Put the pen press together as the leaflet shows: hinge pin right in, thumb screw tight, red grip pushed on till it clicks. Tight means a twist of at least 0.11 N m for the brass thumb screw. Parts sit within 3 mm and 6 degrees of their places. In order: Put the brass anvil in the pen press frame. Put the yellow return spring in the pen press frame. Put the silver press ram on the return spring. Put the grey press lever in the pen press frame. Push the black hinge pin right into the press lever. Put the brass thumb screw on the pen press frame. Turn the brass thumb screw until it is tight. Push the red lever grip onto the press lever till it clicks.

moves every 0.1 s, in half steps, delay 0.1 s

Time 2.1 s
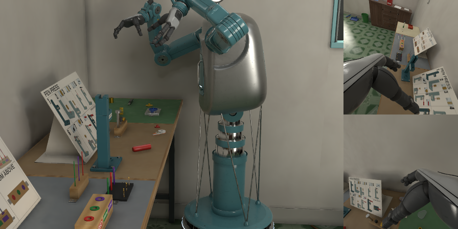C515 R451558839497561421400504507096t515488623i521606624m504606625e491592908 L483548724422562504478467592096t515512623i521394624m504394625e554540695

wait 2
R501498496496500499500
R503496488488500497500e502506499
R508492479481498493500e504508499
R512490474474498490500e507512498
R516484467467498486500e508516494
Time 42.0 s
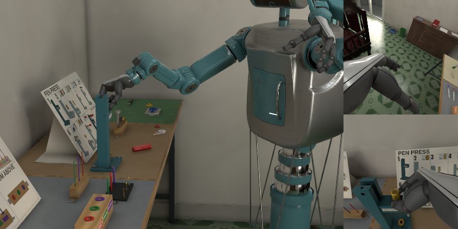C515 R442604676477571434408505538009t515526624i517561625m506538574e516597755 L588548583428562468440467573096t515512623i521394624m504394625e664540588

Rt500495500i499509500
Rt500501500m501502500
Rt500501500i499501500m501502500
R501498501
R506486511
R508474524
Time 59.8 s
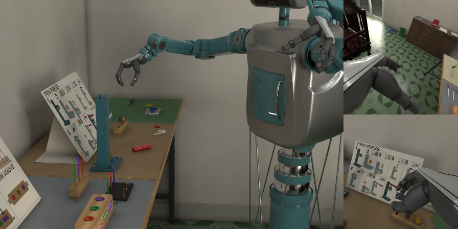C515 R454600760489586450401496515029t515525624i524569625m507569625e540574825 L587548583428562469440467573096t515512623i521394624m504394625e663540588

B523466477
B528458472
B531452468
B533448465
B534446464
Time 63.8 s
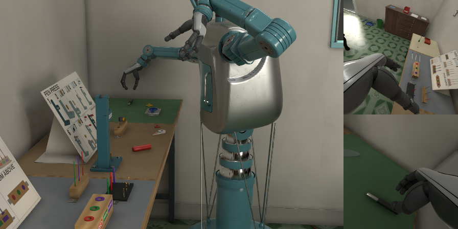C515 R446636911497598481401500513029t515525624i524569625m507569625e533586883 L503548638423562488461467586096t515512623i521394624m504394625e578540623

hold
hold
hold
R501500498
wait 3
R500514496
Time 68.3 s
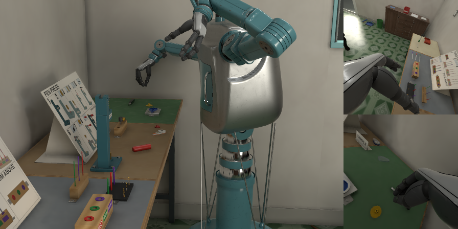C515 R468628899504598481402500480000t515540624i524551625m507551625e550588882 L503548638423562488461467586096t515512623i521394624m504394625e578540623

R588434465496462498500t502518493i498492497m498491496
R588434465496460498500t502519492i498491496m499490495
R586436464498460499500t501509497i499495499m500495498
R584436465498460499500t500501500i499500500m500499500e533486497
R574434462497458496500t500500499i499500500m499500500e531466505
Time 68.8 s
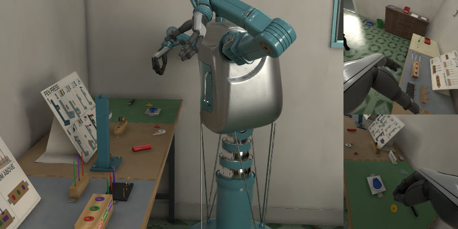C515 R491611889510598483415500448000t516543624i524550625m507549625e561588880 L503548638423562488461467586096t515512623i521394624m504394625e578540623

R557430455497452496500t500501499e514460512
R526432450496448498500t500502499e483460520
R487440448496446498500
R452452453496448498500
R431464459496456498500i500498499
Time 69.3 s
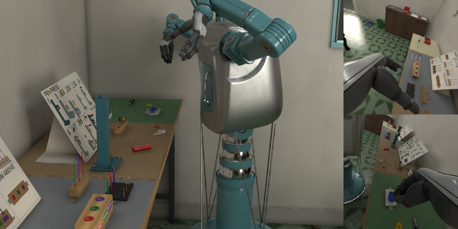C515 R498594878518598489445501417000t516541624i524551625m506550625e561579883 L503548638423562488461467586096t515512623i521394624m504394625e578540623

R433476469498468499500
R448486479498480499500t500503499
R467494490500490500500
hold
hold
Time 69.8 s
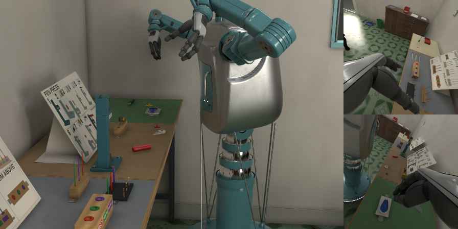C515 R485589872521597492464500407000t516542624i524550625m506550625e544570888 L503548638423562488461467586096t515512623i521394624m504394625e578540623

R500500500
hold
R497502501i499499500
R491512509500508500500t500498500i500503500m500504500
R481524519502518501500t500490501i501510501m500512501
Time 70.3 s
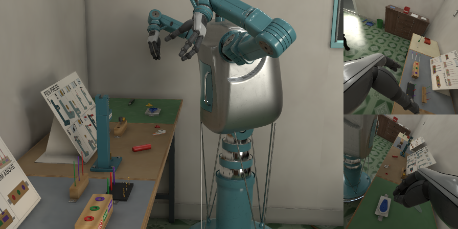C515 R484590872521597492463500407000t516542624i524551625m506550625e544570888 L503548638423562488461467586096t515512623i521394624m504394625e578540623

R468542531505532503500t499484501i502516500m500514500
R457554539509542505500i500514500m500515500
R449562546508550506500t500491500i499510500e514506498
R445566550510554507500e514504498
R444570552511558506500e510506498
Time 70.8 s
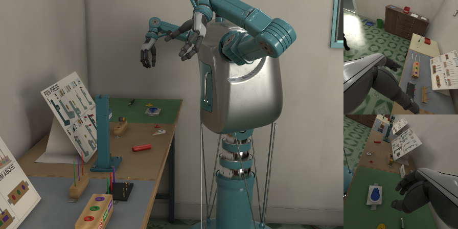C515 R474602881515598490434503425027t515526624i524568625m506568625e545571888 L503548638423562488461467586096t515512623i521394624m504394625e578540623

R444570552511558506500e505506498
R444570552510558507500
R442568551511558508500
R442568551511558508500
R443568549511558508500
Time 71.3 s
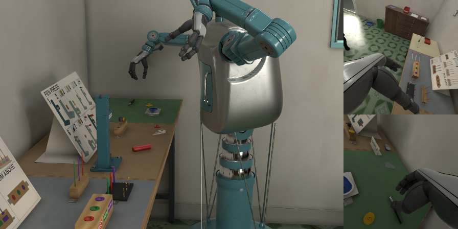C515 R459620895507600494406505467029t515525624i524569626m506569625e546572888 L503548638423562488461467586096t515512623i521394624m504394625e578540623

R446564546510554507500
R452556540508546506500
R463542532506534505500
R473528522506522505500
R486514510504512502500
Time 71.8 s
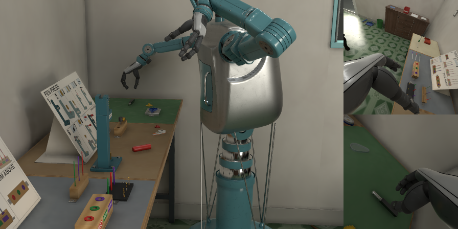C515 R447634905501600498400501506029t515525624i524569626m506569625e539570888 L503548638423562488461467586096t515512623i521394624m504394625e578540623

R495506504
hold
hold
hold
R501516498501502503500
R503534499501506503500
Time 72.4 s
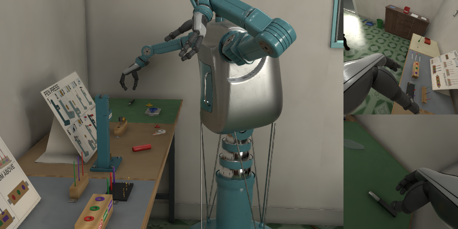C515 R446636906501600500400501510029t515525624i524569626m506569625e537569888 L503548638423562488461467586096t515512623i521394624m504394625e578540623

R506550501502508501500
R504558500502508501500
R505556498
R503548499499502502500
R500538500
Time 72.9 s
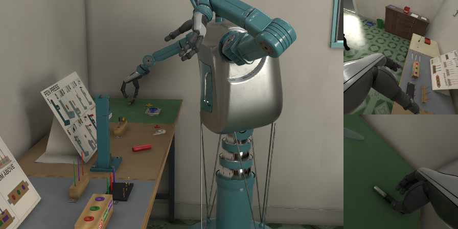C515 R447647906500600501401500515029t515525624i524569626m506569625e534568888 L503548638423562488461467586096t515512623i521394624m504394625e578540623

R499528502500502500500
R499516502
hold
hold
hold
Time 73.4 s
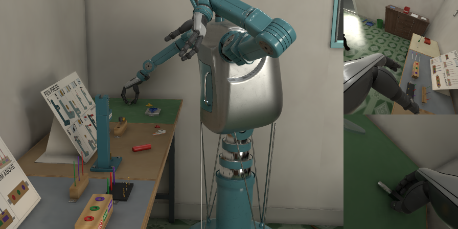C515 R447654906499600500401499516029t515525624i524569626m506569625e529566888 L503548638423562488461467586096t515512623i521394624m504394625e578540623

Rt500503500i500497500m500498500
R503500499t500505500i500494500m500495500
Rt500505500
Rt500505500i500494500m500495500
R499500502t500504500i500494500m500495500
Rt500504500i500494500m500495500
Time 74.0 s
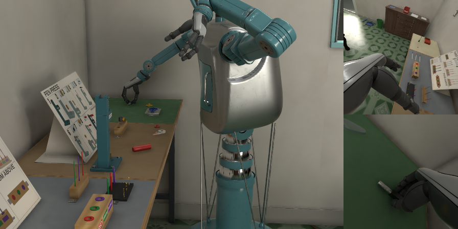C515 R447654906499600500401499516018t515530624i524563626m506564625e529566888 L503548638423562488461467586096t515512623i521394624m504394625e578540623

Rt500504500i500494500m500495500
Rt500504500i500494500m500495500
Rt500499500i500499499m500495500
Rt500505498i499496498m500498499
Rt501515495i498493497m500496497
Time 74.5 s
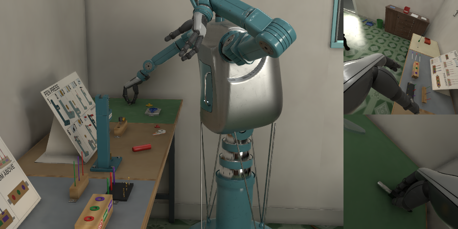C515 R447654907499600500401499516009t516533625i525557626m506558626e529566888 L503548638423562488461467586096t515512623i521394624m504394625e578540623

Rt502523491i497489496m499493495
Rt502525491i497488496m499491495
R499490497t503523491m499490495
R499472497
R501456498498498499500i498487495
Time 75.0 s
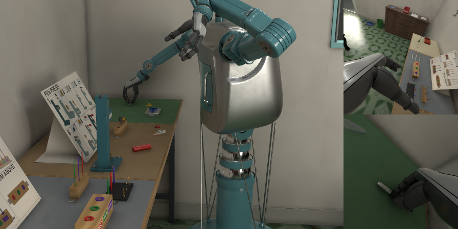C515 R447653906499600500401499516007t515535624i524556626m506557625e530566888 L503548638423562488461467586096t515512623i521394624m504394625e578540623

R505440498498496499500
R514438491500490500500
R528442481500480500500
R543442469500468500500
R558434458500456500500e569532489
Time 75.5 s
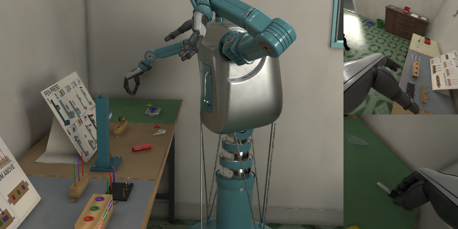C515 R450640904500600500400500508007t515535624i525556626m506557625e541572888 L503548638423562488461467586096t515512623i521394624m504394625e578540623

R567426449498448499500e564530486
R569424446498444499500
R569424446498442499500
R570424444498442499500
R570422444496442498500e518514491
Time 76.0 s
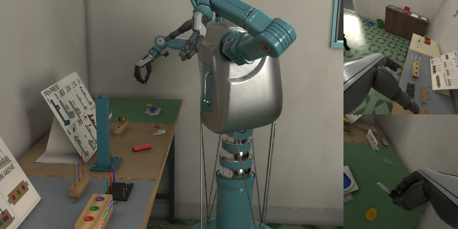C515 R467621892500600500406500465007t515535624i525556626m506557625e557578885 L503548638423562488460467586096t515512623i521394624m504394625e578540623

R570422444497442496500e510512494
R569422446496442498500
R569422446496442498500
R566426447496446498500
R559434452499452497500e502482505
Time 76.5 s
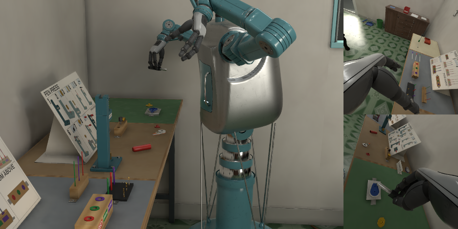C515 R483603880500600500431500427007t515535624i525556626m506557625e561580883 L503548638423562488461467586096t515512623i521394624m504394625e578540623

R548446460499462497500e502482505
R535460471496472498500e500486504
R521476482496482498500
hold
hold
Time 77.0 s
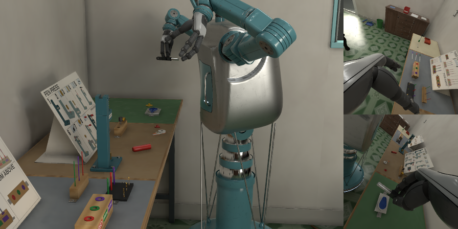C515 R497589870501600499461500408007t515535624i525556626m506557625e562577884 L503548638423562488461467586096t515512623i521394624m504394625e578540623

hold
B500501500
B503504504
B508511510
B514519516
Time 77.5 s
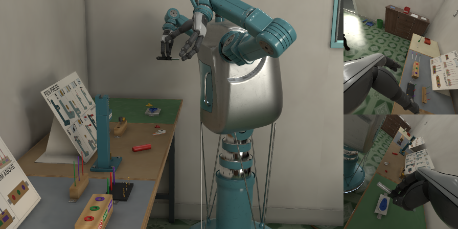C515 R496589869502600499462499408007t515535624i525556626m506557625e561577883 L503547637423562488460467586096t515512623i521394624m504394625e578540622

Rt504522491 B520526523
B525533529
B529539535
B532545539
B535549543
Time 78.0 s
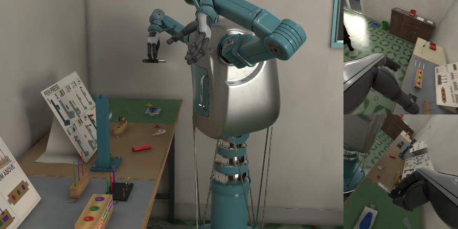C515 R478589844502600499471499404007t515535624i525556626m506557625e541577865 L506547615424562481452467582096t515512623i521394624m504394625e582540607

B538552545
B539555547
B539556549
B539556549
B539554547
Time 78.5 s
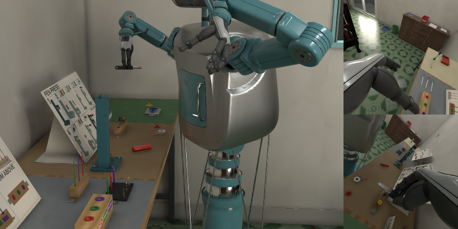C515 R450589794502600499488500401007t515535624i525556626m506557625e508577825 L518548573429562468439467572096t515512623i521394624m504394625e594540579

B537552545
B535548543
B532544539
B528538534
Rt504522491i496487494 B523532528
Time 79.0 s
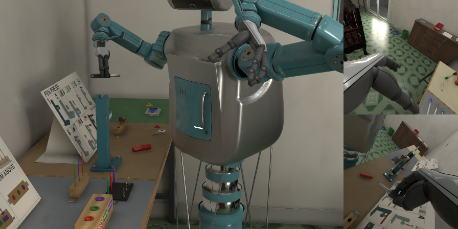C515 R432589742502600500505500400007t515535624i525556626m506557625e484577783 L536548535435562456428467561096t515512623i521394624m504394625e610540554

B519525522
B514517516
B508510509
R499500503
hold
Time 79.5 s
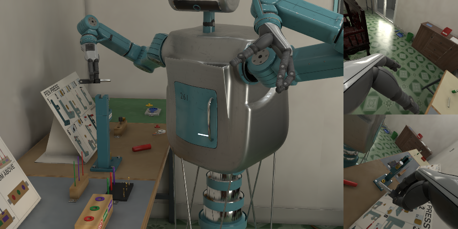C515 R427589718502600500512500401007t515535624i523556626m506557625e476577762 L546548519438562452423467555096t515512623i521394624m504394625e619540544

hold
hold
hold
hold
hold
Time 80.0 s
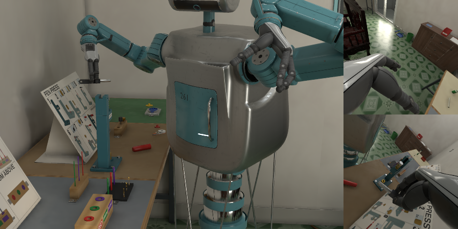C515 R427589718502600500512500401007t515535624i523556626m506557625e476577763 L546548520438562452423467555096t515512623i521394624m504394625e619540544

R509498492500490500500
R519496481500480500500
R528496465500468500500
R536496456500458500500
R541494445499448498500
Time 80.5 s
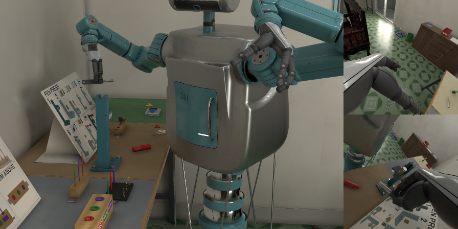C515 R431588713502600500529500404007t515535624i523556626m506557625e474576762 L546548520439562451423467555096t515512623i521394624m504394625e619540544

R539494439499442498500
R534494435499440498500
R530494433499440498500e440462484
R524492430499442498500e429450475
R518494429499442498500
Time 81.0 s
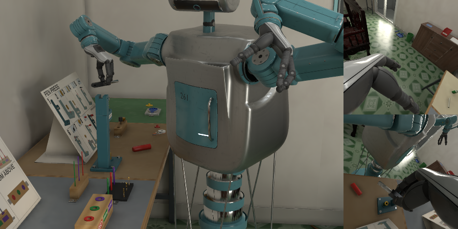C515 R440587697502600501573499431007t515535624i523556626m506557625e461570759 L546548520439562451423467555096t515512623i521394624m504394625e619540544

R513494428497442499500
R509494425497442499500
R505494430499446498500
R500496438499454498500
R500496455497466499500
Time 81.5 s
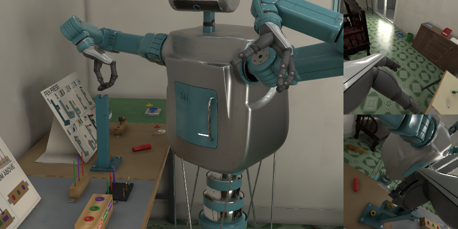C515 R443586678503600502597498475007t516535624i523556626m506557625e440555746 L546548520439562451423467555096t515512623i521394624m504394625e619540544

R499496469498478501500
R502498484498488501500
hold
hold
hold
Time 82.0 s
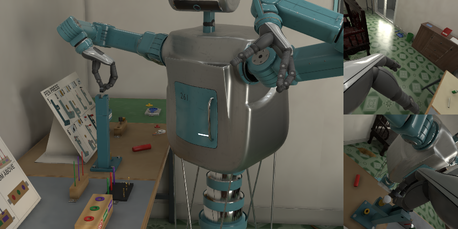C515 R443585672502600501599498490007t516535624i523556626m506557625e433549737 L546548520439562451423467555096t515512623i521394624m504394625e619540544

hold
hold
R498498501
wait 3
R502506499501502497500t503521492i498487495
R501510497501502494500
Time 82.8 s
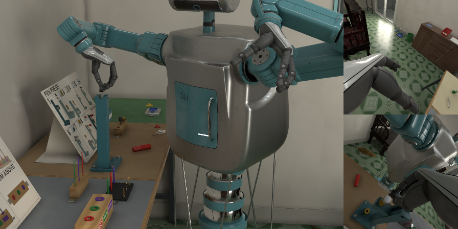C515 R442585673502600501599498490007t516535624i523556626m506557625e433549737 L546548520438562452423467555096t515512623i521394624m504394625e619540544

R499512498
R499510498
R502510499
R501508502
hold
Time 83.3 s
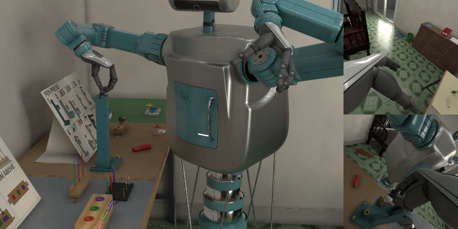C515 R443588672505600502599495489007t515535624i524556626m506557625e433549737 L546548520438562452423467555096t515512623i521394624m504394625e619540544

R500502500
hold
hold
hold
R500508500
R499518498
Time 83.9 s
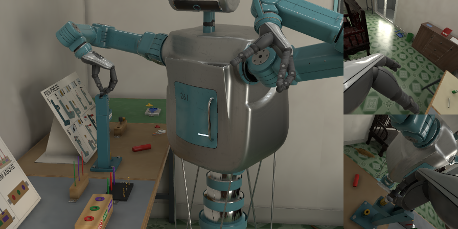C515 R443589672505600502599496489007t515535624i524556626m506557625e433550737 L546548520439562451423467555096t515512623i521394624m504394625e619540544

R501520497
R501516497
hold
hold
hold
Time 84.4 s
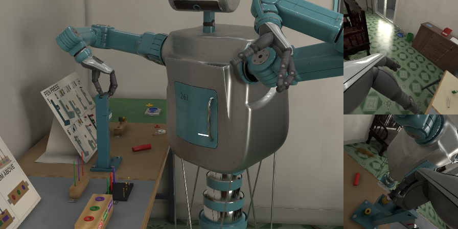C515 R443593672505600502599496489007t515535624i524556626m506557625e433550737 L546548520438562451423467555096t515512623i521394624m504394625e619540544

R500500500t501511497i499493498m500495498
Rt500499500i500499500m500499500
Ri500501500m500501500
Rt500499500i499502500m500502500
Rt500499500i500503500m500503500
Rt500498500i500503500m500503500
Rt500492500i500510500m500508500
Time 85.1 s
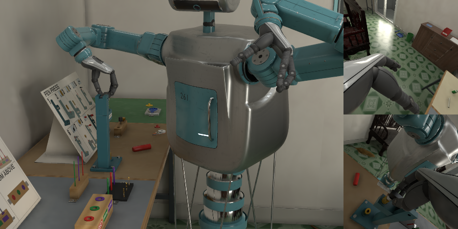C515 R443593672505600502599496489012t515532624i524559626m506560625e433550737 L546548520439562451423467555096t515512623i521394624m504394625e619540544

Rt500489500i500512500m500511500
Rt500492500
hold
Rm500502500
Rt500499500
hold
